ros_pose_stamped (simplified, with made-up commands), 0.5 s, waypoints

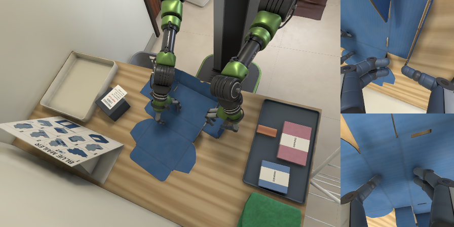R 597 -80 20, 3 17 -99, -95 31 2, 70, tips 0 -44 144, 12 43 145, -12 43 145. L 585 144 77, 20 -32 -93, 7 95 -31, 22, tips 0 16 126, 12 -23 130, -12 -23 130. Base. Camera 856 231 884, -28 -33 -90, -43 88 -19
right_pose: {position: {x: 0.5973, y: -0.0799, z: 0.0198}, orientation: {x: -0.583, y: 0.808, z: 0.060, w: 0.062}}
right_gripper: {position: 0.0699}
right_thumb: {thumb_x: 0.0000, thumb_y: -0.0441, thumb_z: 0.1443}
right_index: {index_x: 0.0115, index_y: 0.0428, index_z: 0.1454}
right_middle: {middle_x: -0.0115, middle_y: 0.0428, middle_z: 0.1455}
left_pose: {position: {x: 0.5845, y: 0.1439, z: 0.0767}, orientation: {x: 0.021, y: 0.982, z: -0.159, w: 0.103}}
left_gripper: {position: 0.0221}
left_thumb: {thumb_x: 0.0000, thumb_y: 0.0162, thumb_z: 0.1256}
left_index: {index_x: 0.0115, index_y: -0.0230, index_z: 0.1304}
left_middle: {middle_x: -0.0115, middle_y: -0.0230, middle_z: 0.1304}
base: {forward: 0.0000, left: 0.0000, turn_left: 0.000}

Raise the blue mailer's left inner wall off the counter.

right_pose: {position: {x: 0.5944, y: -0.0802, z: 0.0081}, orientation: {x: -0.583, y: 0.808, z: 0.064, w: 0.060}}
right_gripper: {position: 0.0550}
right_thumb: {thumb_x: 0.0000, thumb_y: -0.0414, thumb_z: 0.1444}
right_index: {index_x: 0.0115, index_y: 0.0333, index_z: 0.1461}
right_middle: {middle_x: -0.0115, middle_y: 0.0429, middle_z: 0.1454}
left_pose: {position: {x: 0.5766, y: 0.1083, z: 0.0675}, orientation: {x: 0.065, y: 0.978, z: -0.165, w: 0.108}}
left_gripper: {position: 0.0311}
left_thumb: {thumb_x: 0.0000, thumb_y: 0.0253, thumb_z: 0.1307}
left_index: {index_x: 0.0115, index_y: -0.0232, index_z: 0.1305}
left_middle: {middle_x: -0.0115, middle_y: -0.0232, middle_z: 0.1305}
